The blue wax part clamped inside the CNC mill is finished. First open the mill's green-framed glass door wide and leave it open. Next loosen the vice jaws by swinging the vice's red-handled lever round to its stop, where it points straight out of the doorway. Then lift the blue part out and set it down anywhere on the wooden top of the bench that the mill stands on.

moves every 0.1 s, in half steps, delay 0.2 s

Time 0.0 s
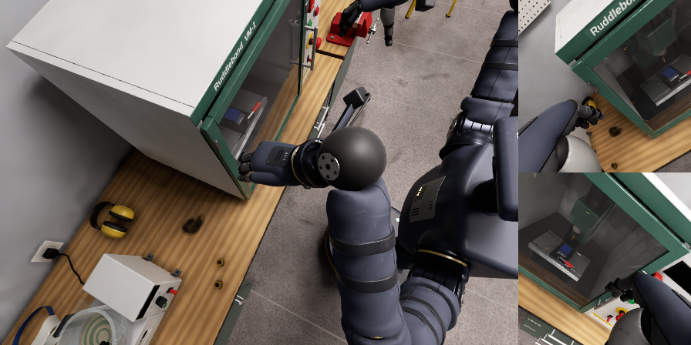C569 R555628386500600500410500543096t515488623i521606624m504606625r487607622l472604602e647616394 L498617292500600500590500457096t515512623i521394624m504394625r487393622l472396602e534613215

hold
R500502500 L500502500
R500510500e500510500 L500510500e500510500
R500520500e500522500 L500520500e500522500
R500530500e500532500 L500530500e500532500
R500538500e500538500 L500538500e500538500
R500548500e502544501 L500548500e499544496
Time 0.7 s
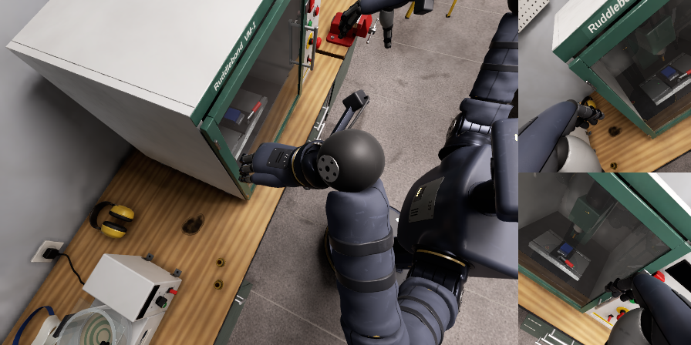C569 R556630386500600500410500543096t515488623i521606624m504606625r487607622l472604602e647618394 L498619292500600500590500457096t515512623i521394624m504394625r487393622l472396602e534615215

R500552500e503546503 L500552500e497546495
R500546500e502544501 L500548500e497544497
R500542500e500542500 L500542500e500542500
R500540500e500542500 L500540500e500542500
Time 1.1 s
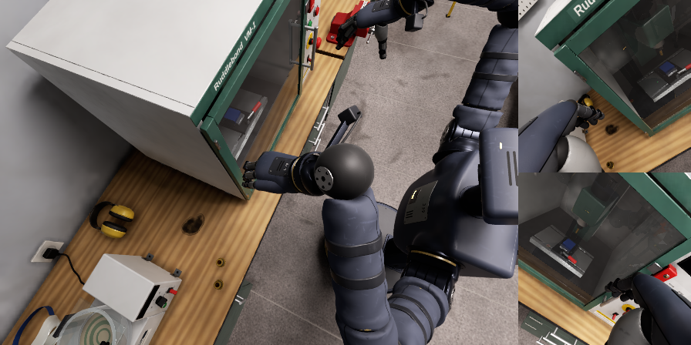C569 R555640386500600500410500543096t515488623i521606624m504606625r487607622l472604602e648627394 L498629292500600500590500457096t515512623i521394624m504394625r487393622l472396602e533624214

R502542500e500542500 L502540500e500542500
R500540500e500542500 L500540500e500542500
R500540500e500542500 L500540500e500542500
R500540500e500540498 L500540500e502540500
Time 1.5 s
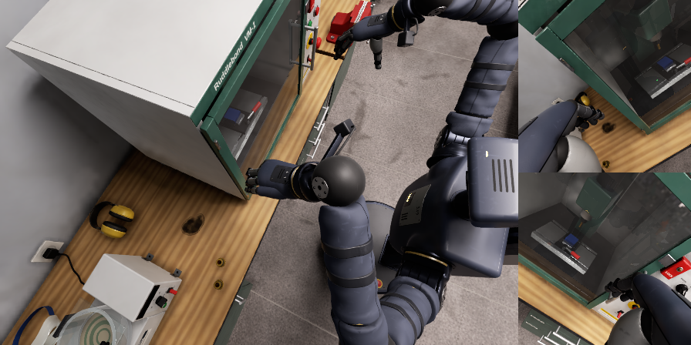C569 R555648386500600500410500543096t515488623i521606624m504606625r487607622l472604602e648636395 L498637292500600500590500457096t515512623i521394624m504394625r487393622l472396602e533633214

R500542500e500542500 L500542500e500542500
R500540498e500542500 L502540500e500542500
R500542500e500542500 L500542500e500542500
R500542500e500542500 L500542500e500542498
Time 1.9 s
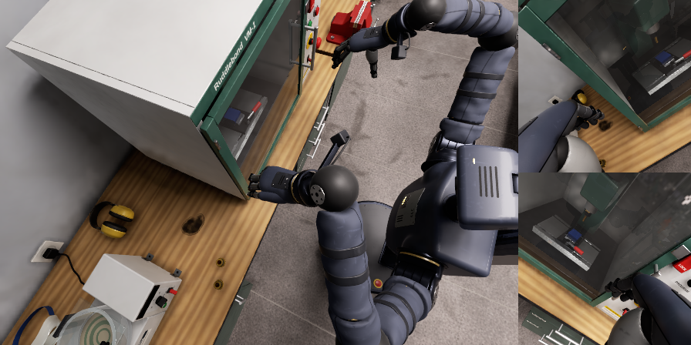C569 R555658386500600500410500543096t515488623i521606624m504606625r487607622l472604602e648645395 L498647292500600500590500457096t515512623i521394624m504394625r487393622l472396602e533642214

R502540500e500540500 L500540500e500540500
R502540500e500540500 L500540498e500540500
R500540500e500540500 L500540500e500540500
R500538500e500540498 L500538500e500540500
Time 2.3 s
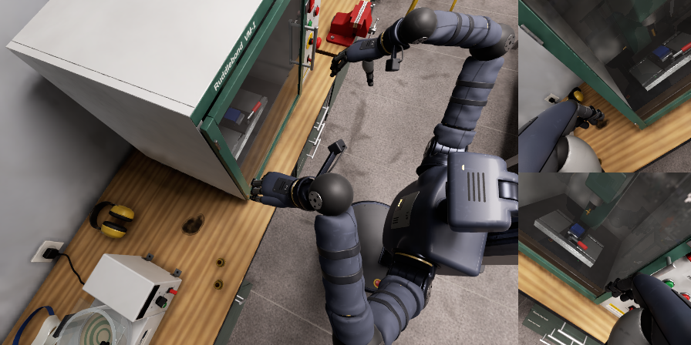C569 R555667386500600500410500543096t515488623i521606624m504606625r487607622l472604602e648654395 L498656292500600500590500457096t515512623i521394624m504394625r487393622l472396602e533651214

R500538500e500540498 L500538500e500540502
R500540500e500542500 L502540500e500542500
R500540500e500542500 L502540500e500540500
R500540500e500540500 L500540500e500540500
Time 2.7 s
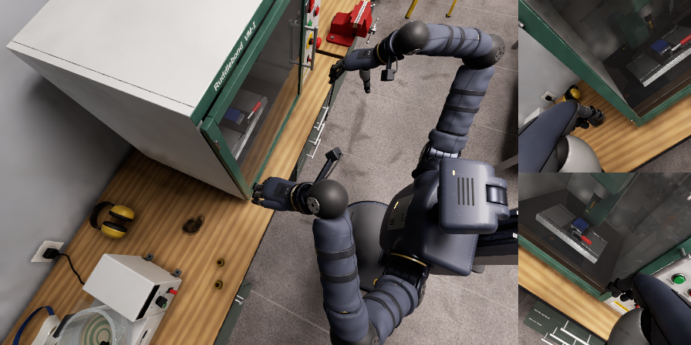C569 R556675386500600500410500543096t515488623i521606624m504606625r487607622l472604602e648662394 L498664292500600500590500457096t515512623i521394624m504394625r487393622l472396602e533659214

R500534500e500538498 L500534500e502538501
R500526498e497534495 L500526500e503534505
R500514498e497522497 L500514500e503522505
R500506500
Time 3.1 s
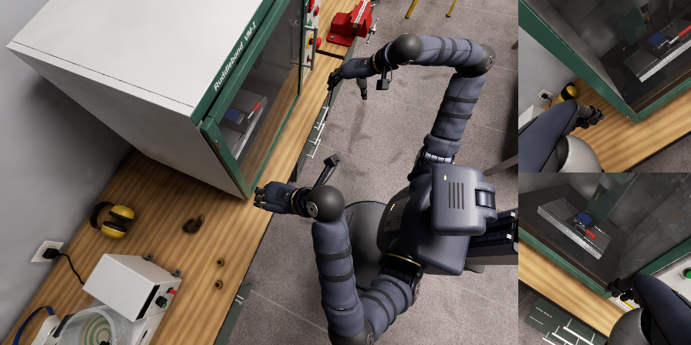C569 R555684386500600500410500543096t515488623i521606624m504606625r487607622l472604602e648671394 L498673292500600500590500457096t515512623i521394624m504394625r487393622l472396602e533668214

hold
hold
hold
R500496508497506503500t500501501i500499501m500498500r500498500l500499501 L503520495503502503500
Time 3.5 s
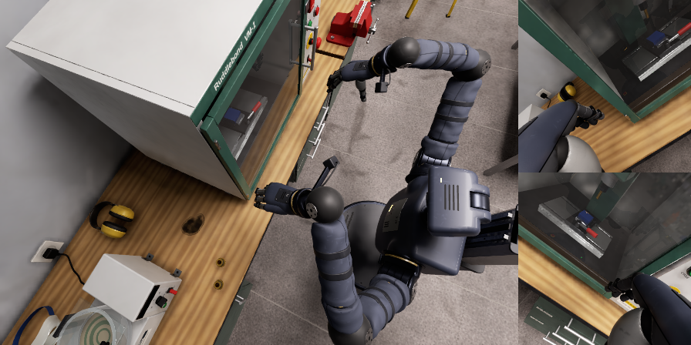C569 R555685386500600500410500543096t515488623i521606624m504606625r487607622l472604602e647673394 L498674292500600500590500457096t515512623i521394624m504394625r487393622l472396602e534670215

R500490516491512506500t500510501i500490501m500490500r500490500l500493504 L506540492506504507500
R502484526488520509500t500511501i500487501m500488500r500488500l500492504 L511560487511508510500
R502480533484526512500t500515501i500487500m500488500r500488500l501492504 L515574486513510513500
R501480537483528514500t500513500i500488500m500488500r500488500l501491504 L515584484516510515500e494554421
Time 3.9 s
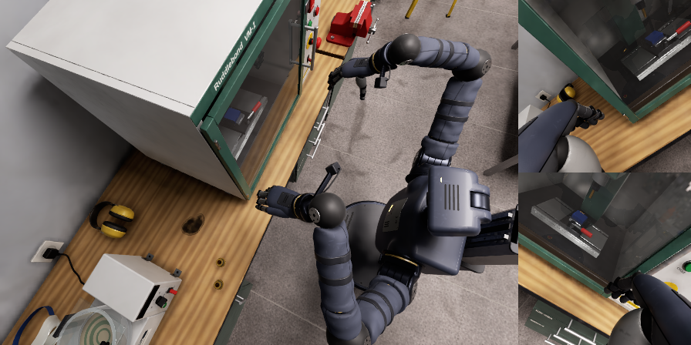C569 R555684388497600496413499549091t515494624i521599625m504600625r488601622l472601604e648674394 L499680291497600503589504455096t515512623i521394624m504394625r487393622l472396602e533673211

R499480537481528515500t500513500i500488500m500488500r500488500l500492503 L515582484515510513500
R501480537481528515500t500512500i500487500m500488500r500488500l500490502 L514564489511508510500
R500480535483528514500t500512500i500489500m500488500r500488500l500487501 L511542493506504507500
R501480537483528514500t500504500i500499500m500499500r500494500l500492500 L505520497503502503500
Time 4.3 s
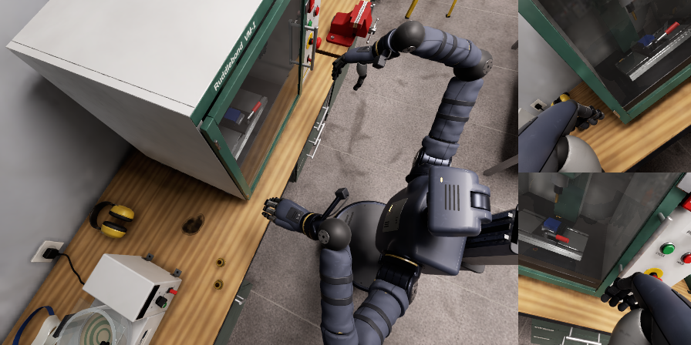C569 R555680395485598484424499566059t515510624i521583625m504585625r488585622l472590609e649675395 L502697288487598514584518450096t515512623i521394624m504394625r487393622l472396602e531684195

R499480537483528516500t501514498i500494499m500497499r500495500l500493500
R496484536483528516500t500502500i500498500m500496500
R496486534483526516500t501510498i500492499m500494499
R493490532485526516500t499496501i500500501m500498501
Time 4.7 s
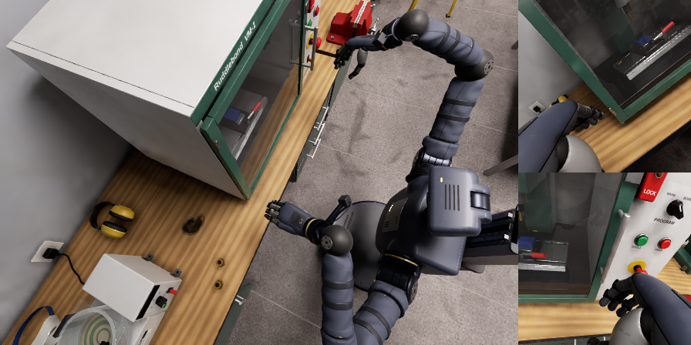C569 R554675403470592477440500580040t515522624i521575625m504579625r488576622l472578610e651676395 L503700288485597516583521449096t515512623i521394624m504394625r487393622l472396602e530688191

R489492533486528518500m500499500
R487496530486528518500
R485498530488528519500t500498500i500501500
R484500528488528519500
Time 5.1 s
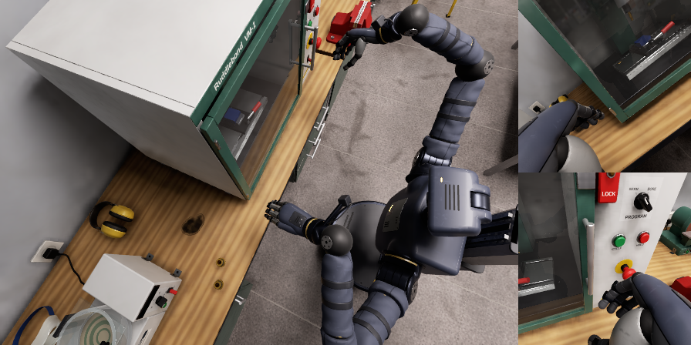C569 R552673410454585474457504590038t515521624i521573626m504575625r488575622l472577610e652677396 L503700288485598516583521449096t515512623i521394624m504394625r487393622l472396602e530688191

R484500528486528520500
R482502529486528520500
R482502529488528519500e498506507
R482502529488528519500
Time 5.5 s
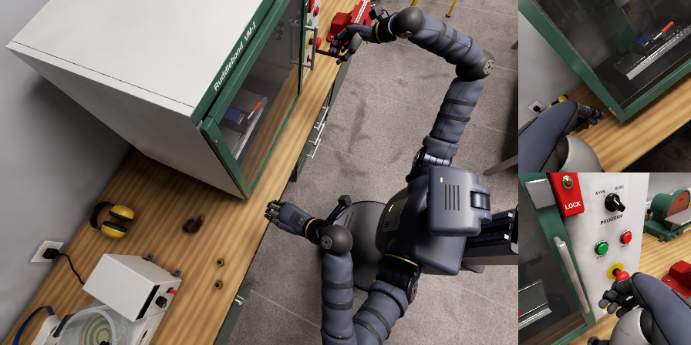C569 R548672415439576477473508596039t515520624i521574626m504574625r488575622l472577610e653677396 L503700288485598516583521449096t515512623i521394624m504394625r487393622l472396602e530688191

R484500528488526519500
R487500522491520514500
R491500513494514510500
hold
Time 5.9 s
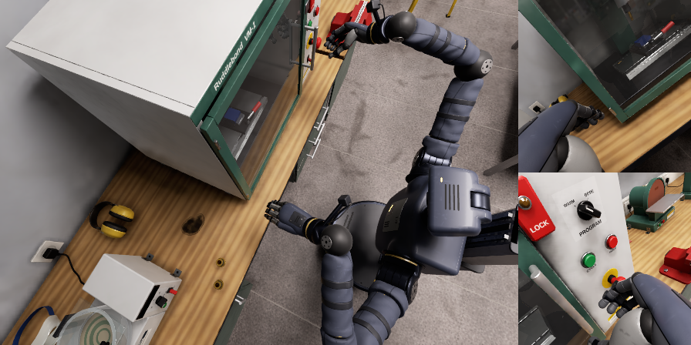C569 R544672422425564484491514599039t515520624i521574626m504574625r488575622l472577610e652678397 L503700288485598516583521449096t515512623i521394624m504394625r487393622l472396602e530688191

hold
R502500500500500500500
hold
R498500500
R489504498
R479510497
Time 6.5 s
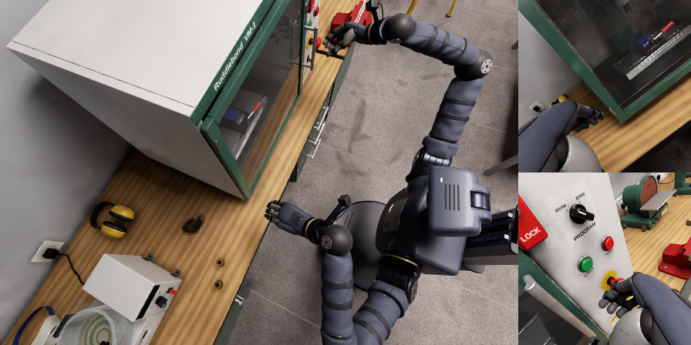C569 R543672424422561487497516599039t515520624i521574626m504574625r488575622l472577610e652678397 L503700288485598516583521449096t515512623i521394624m504394625r487393622l472396602e530688191

R466516496
R458520496
R453520493
R453520495
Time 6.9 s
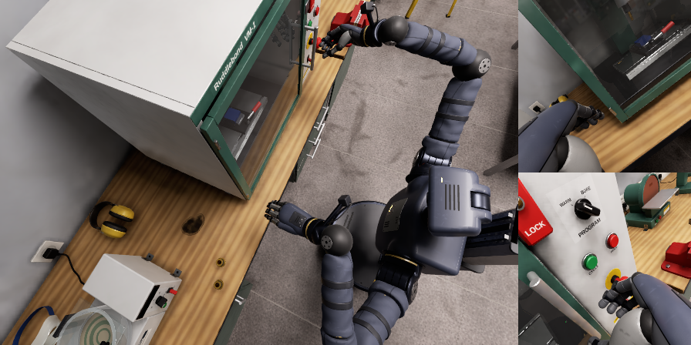C569 R538674423422561487497516599039t515520624i521574626m504574625r488575622l472577610e649677397 L503700288485598516583521449096t515512623i521394624m504394625r487393622l472396602e530688191

R464516494
R477512497
R489504498
hold
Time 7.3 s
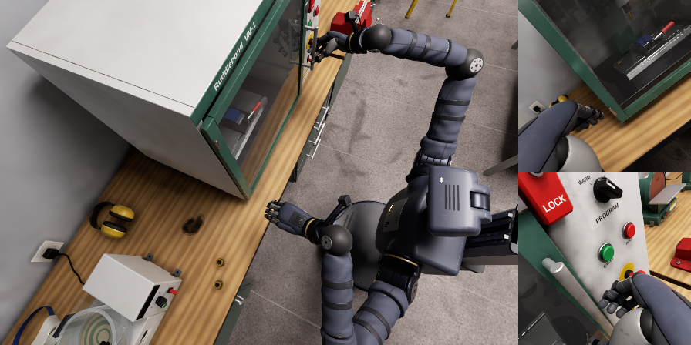C569 R529678422422561487497516599039t515520624i521574626m504574625r488575622l472577610e643674396 L503701288485598516583521449096t515512623i521394624m504394625r487393622l472396602e530688191

hold
Rt500504500i500495500m500496500r500495500l500498500
Rt500505500i500494500m500495500l500497500
Ri500494500r500495500
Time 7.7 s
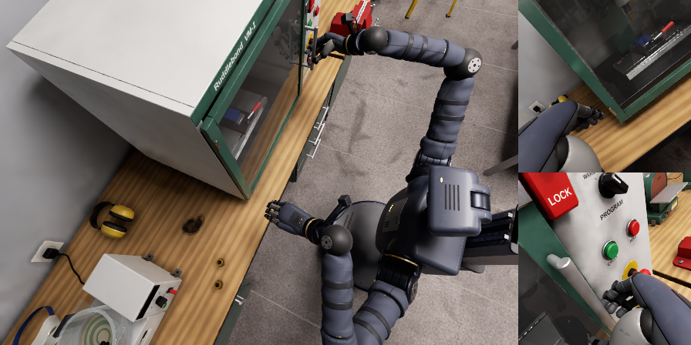C569 R528679422422561487497516599039t515520624i521574626m504574625r488575622l472577610e642674396 L503700288485598516583521449096t515512623i521394624m504394625r487393622l472396602e530688191

Rt500504500i500494500m500495500r500495500l500496500
Rt500503500i500494500m500495500r500495500
Rt500504500i500494500r500495500l500496500
Rt500504500i500494500m500495500r500495500l500495500
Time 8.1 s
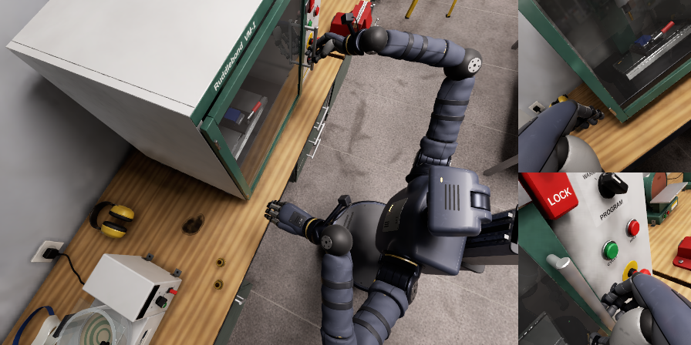C569 R528679422422561487497516599027t515525624i521566626m504568625r488568622l472573610e642674396 L503700288485598516583521449096t515512623i521394624m504394625r487393622l472396602e530688191

Rt500504500i500494500m500495500r500495500l500495500
Rt500504500i500494499m500495500r500495500l500494500
Rt500504500i500493499m500495500r500494500l500494499
Rt500504500i500494500m500495500r500500499l500493499
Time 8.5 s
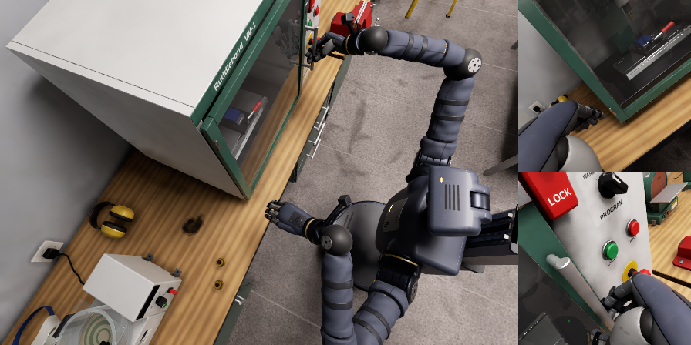C569 R528679422422561487497516599016t515529624i521559626m504562625r488562622l472567610e642674396 L503700288485598516583521449096t515512623i521394624m504394625r487393622l472396602e530688191

Rt500504500m500495500l500494500
R500500498t500504500i500496500m500497500r500501499l500495500
Rt500504500m500500499l501495500
Rt500504500m500501499l501495500
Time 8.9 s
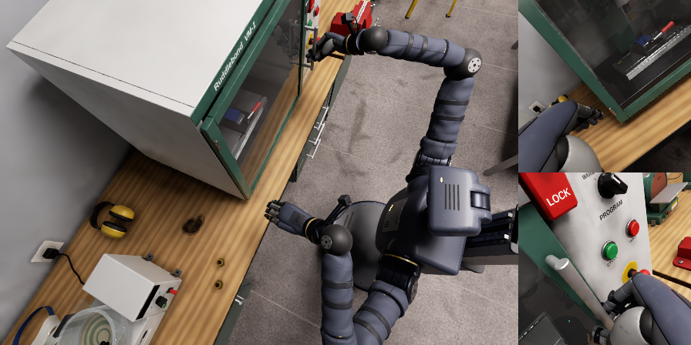C569 R528679422422561487497516599006t515534624i521552626m504557626r487562621l472559609e642674396 L503700288485598516583521449096t515512623i521394624m504394625r487393622l472396602e530688191

Rt500505500
Rt500505500
Rt500505500l500499500
Rt500507497i499495498m500498499l500497500
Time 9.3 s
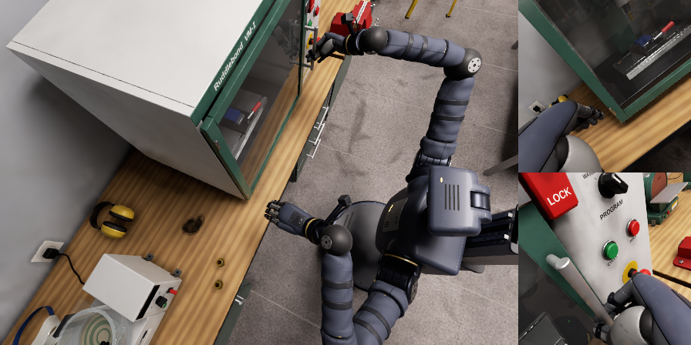C569 R528679422422561487497516599001t515539625i521551626m504559625r487562621l473554609e642674396 L503700288485598516583521449096t515512623i521394624m504394625r487393622l472396602e530688191

Rt502519491i499488495m500494497r500498499
Rt504530484i498482492m500491496r501496499
R502500500t505531483i498481491m501491496r501495499
R511500495t505529484
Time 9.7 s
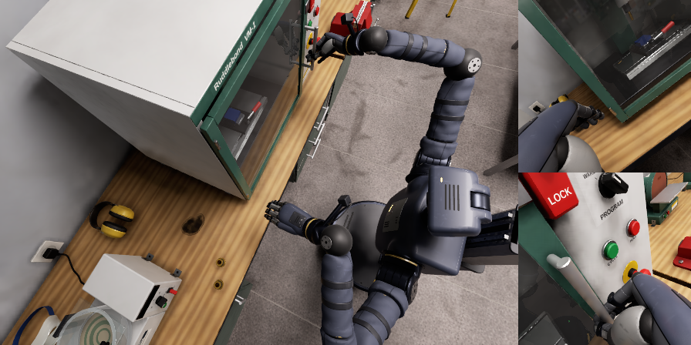C569 R528679422422561487497516599000t515541624i521550625m504558625r487562621l473551609e642674396 L503701288485598516583521449096t515512623i521394624m504394625r487393622l472396602e530688191

R522500491499498502500t505528485r500495498
R547500474497494505500r500494498
R570500459497492507500t506528485i498481490
R584500447496490509500r501495499e578548518
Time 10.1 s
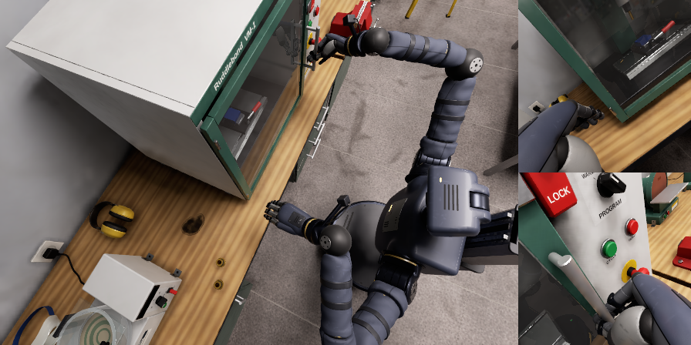C569 R530679420421560487495516599000t514543623i521549625m505556624r487562621l473551609e644674396 L502701288485598516583521449096t515512623i521394624m504394625r487393622l472396602e530688191

R583500443496490509500e575556519
R582502439496490509500m499495498
R581502435496490509500t507529485r501494498
R578502432496488507500m500497499
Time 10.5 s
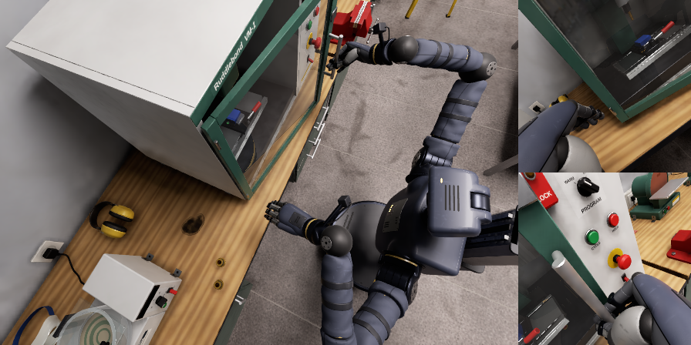C569 R546679408419555481488516598000t514543623i521549625m505554623r488562621l473551609e659683399 L502701287485598516583521449096t515512623i521394624m504394625r487393622l472396602e530688191

R576502432494488508500
R572502429494488508500i498481491l500499500
R571502426494488508500t507529485r500494498
R568502422496488507500m500496498
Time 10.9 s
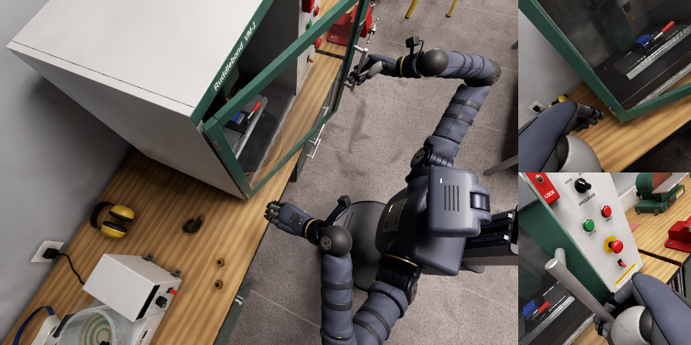C569 R561679392417550474480517596000t514543623i521549625m505553623r488562621l473551609e670694401 L502701287485598516583521449096t515512623i521394624m504394625r487393622l472396602e530688191

R562502424496490507500t507529485m500496498r500495498
R550502441495492505500
R534502461495494503500i497480490
R521502483
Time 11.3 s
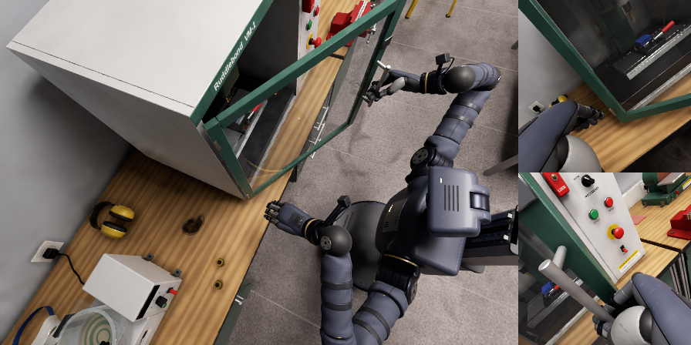C569 R573679375417545467472517594000t515543623i522549625m505552623r488562621l473550609e676701401 L502701287485598516583521449096t515512623i521394624m504394625r487393622l472396602e530688191

hold
R507502504498498500500
hold
R503500503500500500500
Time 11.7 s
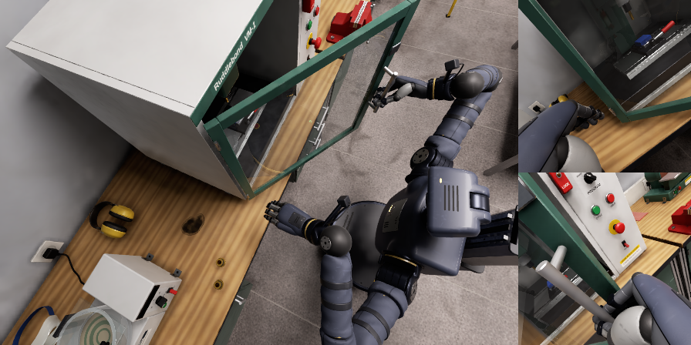C569 R576679371417544465470518594000t515543623i522549625m505552623r488562621l473550609e677702401 L502701287485598516583521449096t515512623i521394624m504394625r487393622l472396602e530688191

hold
R505500503t507529485
hold
R502500501500500500500
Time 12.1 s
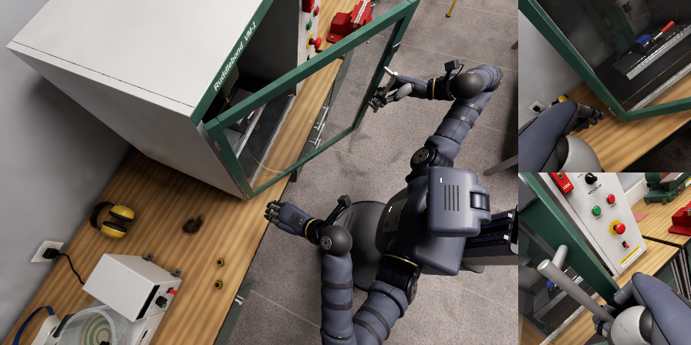C569 R576679371417544466470517594000t515543623i522549625m505551623r488562621l473550609e677701401 L502701287485598516583521449096t515512623i521394624m504394625r487393622l472396602e530688191

Rm500496498
Rm500497498 L502500501
Rt507528485
R500500502500500500500t507527485i498481490
hold
Rt507526486i499482491
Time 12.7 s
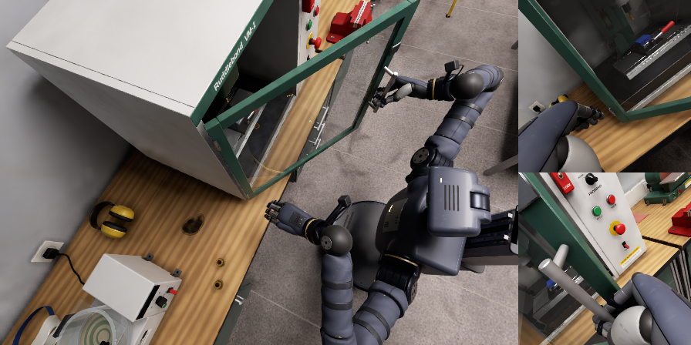C569 R576679371417544466470517594000t515543623i522549625m505551622r488562621l473550609e677701400 L503701288485598516583521449096t515512623i521394624m504394625r487393622l472396602e530688191

Rt507524486
hold
Rt504512493i503490496m500498500r500497499
Rt499498498i503503501m500500501r500499500
Rt498494499i502507502m500502500r500502500l500502500
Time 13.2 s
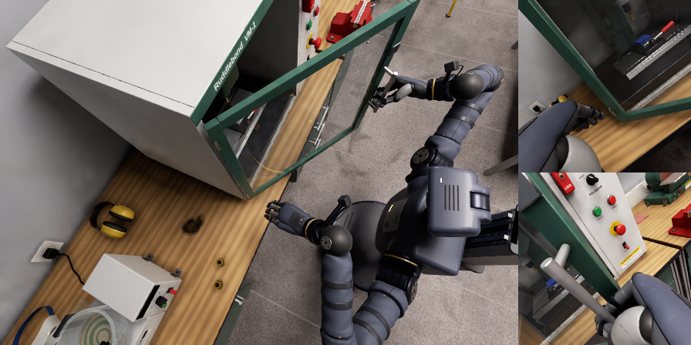C569 R575679371417545467471516594000t513543622i518550625m505551622r488562621l473549609e677700400 L503701288485598516583521449096t515512623i521394624m504394625r487393622l472396602e530688191

Rt497493499i499509502m500504500r500503500
Rt498495500i500507501m500505500r500505500l500505500
Rt500493501i499513501m500509501r500508500l500510500
Rt502485502i499517500m500514501r500515501l500517500
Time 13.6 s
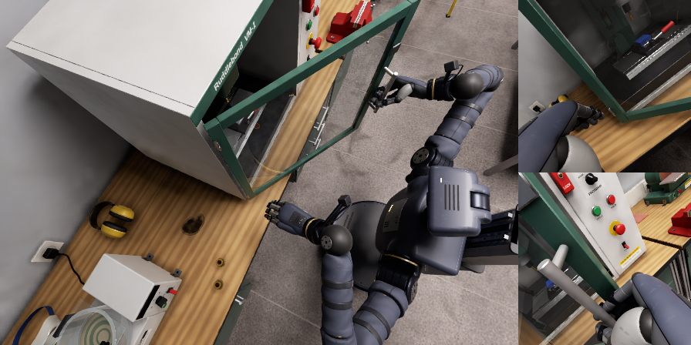C569 R576679371417545466471516594001t512538621i522555627m504552622r488564621l473551609e677701400 L503701288485598516583521449096t515512623i521394624m504394625r487393622l472396602e530688191

Rt502484503i499517500m500519502r500515501l500520500
Ri500510499m500515502r500509501l500515500
Rt501494501i501503498r500501500l500510500
Ri501500499m500501501r500496500
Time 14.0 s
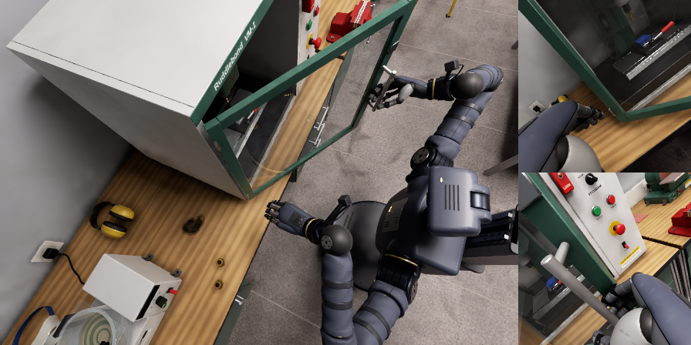C569 R576679371417544466471517594024t513528622i521569627m504564623r487575621l472563609e677701400 L503701288485598516583521449096t515512623i521394624m504394625r487393622l472396602e530688191

Rr500494500l500502500
R509502504498500500500
R523506511494498501500t501500501
R540512521t501501501i499499500
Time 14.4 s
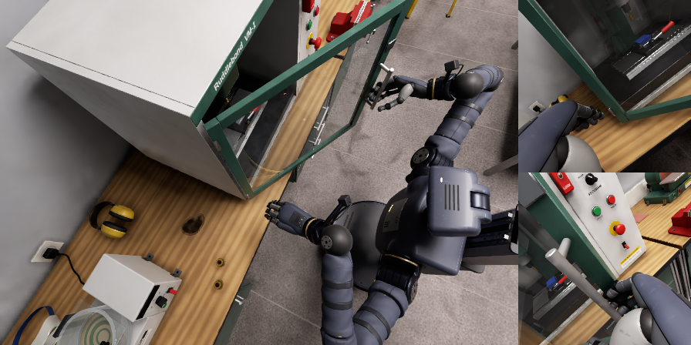C569 R576679371417544466470517594041t514519624i522575626m504574626r487578622l472577609e677701400 L503701288485598516583521449096t515512623i521394624m504394625r487393622l472396602e530688191

R556516528499498504500
R561516531504494509500
R555510530509490519500
R542506531512486526500
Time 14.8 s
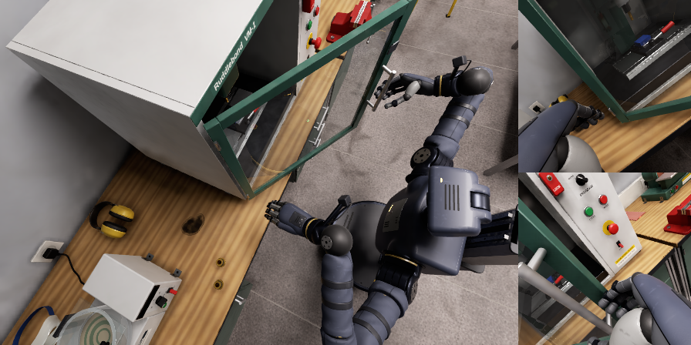C569 R584681375417542464469518593040t515519624i521575626m504574626r487575622l472577609e676712406 L503701288485598516583521449096t515512623i521394624m504394625r487393622l472396602e530688191

R533504533513484528500
R519502535513482528500
R497500538512480526500
R472498539511478522500
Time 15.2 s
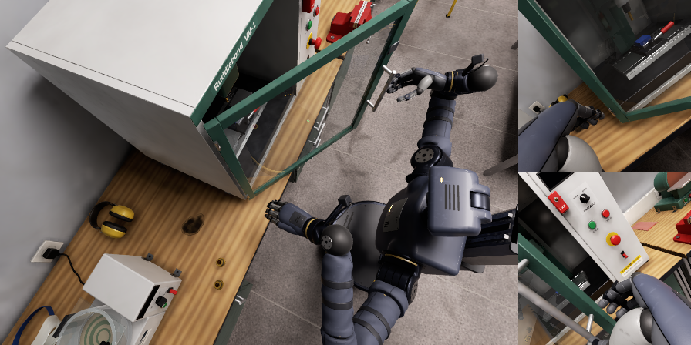C569 R593682381414530459458505591039t515520624i521574626m504574626r487575622l472577609e662736415 L503701288485598516583521449096t515512623i521394624m504394625r487393622l472396602e530688191

R449496543513476520500
R444496540510478518500
R454498530508484515500
R473498517504490509500
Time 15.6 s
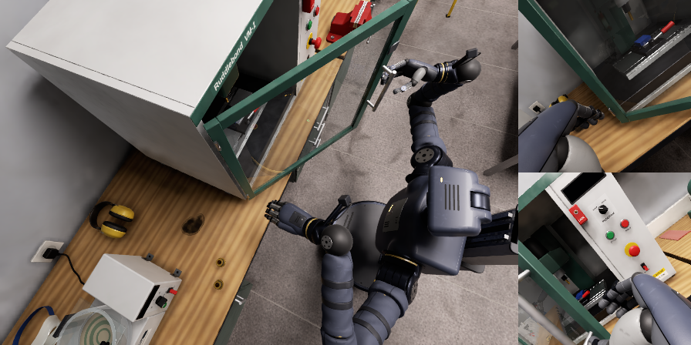C569 R589681390418520447444489582039t515520624i521574626m504574626r487575622l472577609e648752416 L503701288485598516583521449096t515512623i521394624m504394625r487393622l472396602e530688191

R489498507
hold
hold
hold
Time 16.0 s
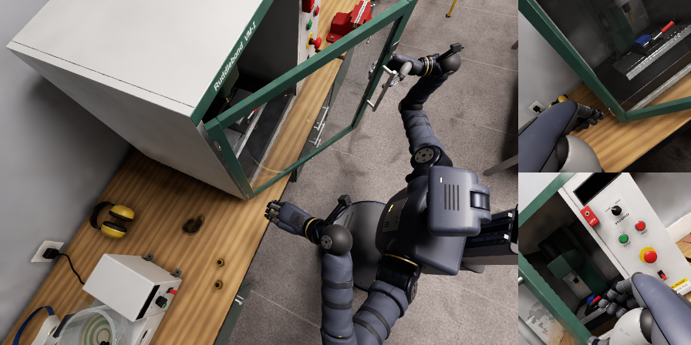C569 R582681394421517440438482576039t515520624i521574626m504574626r487575622l472577609e642757415 L503701288485598516583521449096t515512623i521394624m504394625r487393622l472396602e530688191

R500502500 L500502500
R500508500e506508499 L500508500e500510500
R500516500e506516501 L500516500e500518500
R500524500e502522501 L500522500e500526500
R500528500e500528500 L500528500e500530500
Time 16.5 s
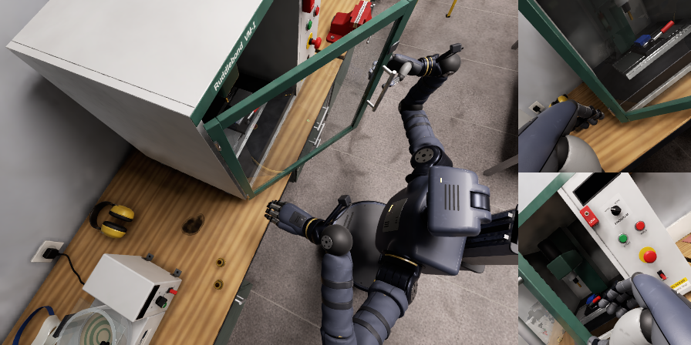C569 R582681394421517441439482577039t515520624i521574626m504574626r487575622l472577609e643758415 L503701288485598516583521449096t515512623i521394624m504394625r487393622l472396602e530689191

R500534500e500534500 L500536500e500536498
R500540500e500542500 L500542500e501540498
R500548500e498548499 L500548500e500546498
R500554500e495554497 L500552500e499548496
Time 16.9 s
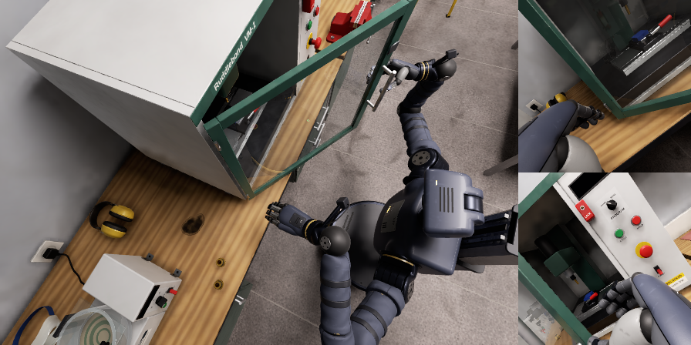C569 R582687394421517441439482577039t515520624i521574626m504574626r487575622l472577609e643764415 L503708288485598516583521449096t515512623i521394624m504394625r487393622l472396602e530695191

R500552500e495554497 L500552500e499548496
R502544500e500544500 L500544500e500544498
R502542500e500542500 L500542500e500544500
R500542500e500542500 L500542500e500544500
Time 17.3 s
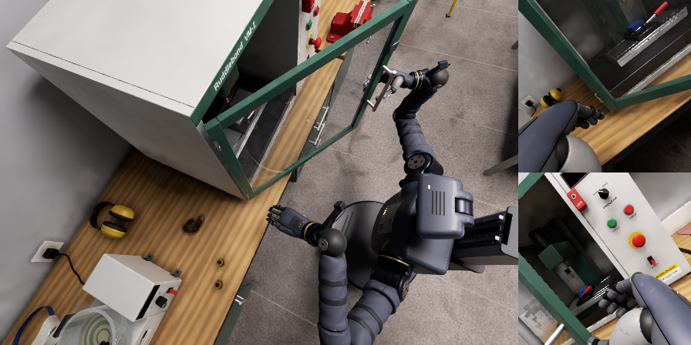C569 R582699394421517441438482577039t515520624i521574626m504574626r487575622l472577609e642775415 L503719288485598516583521449096t515512623i521394624m504394625r487393622l472396602e530705191

R500542500e500542500 L500542500e500544498
R500542500e500542500 L500542500e500544498
R500544500e500544500 L500544500e500544498
R500542500e502542500 L500542500e500544500
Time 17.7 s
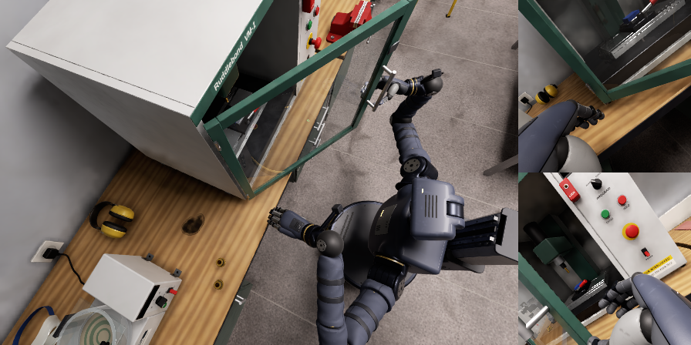C569 R582708394421517441438482577039t515520624i521574626m504574626r487575622l472577609e642785415 L503728288485598516583521449096t515512623i521394624m504394625r487393622l472396602e530714191

R500542500e500542500 L500542500e500544498
R500540498e500540500 L502540500e502542500
R500544498e500544500 L500544500e501544498
R500542500e502542500 L500542500e500544500
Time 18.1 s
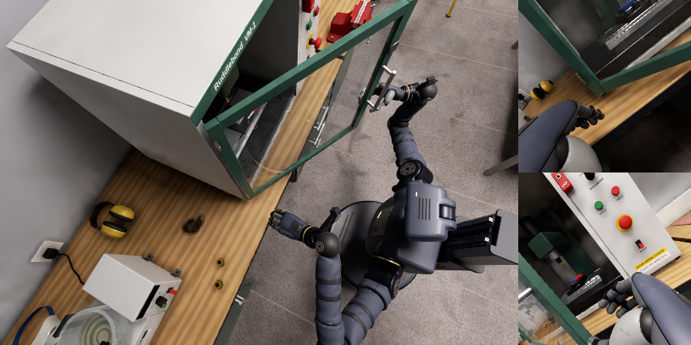C569 R582717394421517441439482577039t515520624i521574626m504574626r487575622l472577609e642794415 L503737288485598516583521449096t515512623i521394624m504394625r487393622l472396602e530724191

R500540502e502540500 L500542500e500544500
R500542500e500542500 L500542500e500544498
R502544500e500544500 L500542500e500544498
R500546500e500546498 L500544500e500544498
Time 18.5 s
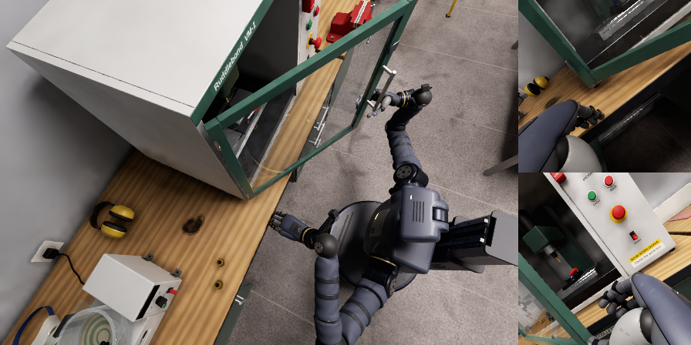C569 R582726394421516441439482577039t515520624i521574626m504574626r487575622l472577609e642803415 L503746288485598516583521449096t515512623i521394624m504394625r487393622l472396602e530733191

R500544500e500544500 L500544500e501542498
R500540500e500540500 L500542500e502542500
R500542500e500542500 L500542500e500544500
R500542500e500542500 L500542500e500544500
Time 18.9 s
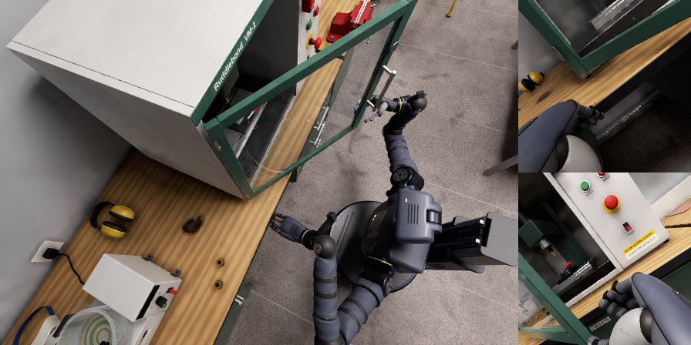C569 R582736394421516441439482577039t515520624i521574626m504574626r487575622l472577609e642813414 L503756288485598516583521449096t515512623i521394624m504394625r487393622l472396602e530742191

R500544500e500544500 L500544500e500544498
R500540500e502540500 L500540500e500542500
R500540498e500540500 L500540500e500542498
R500542500e500542500 L500542500e500542498
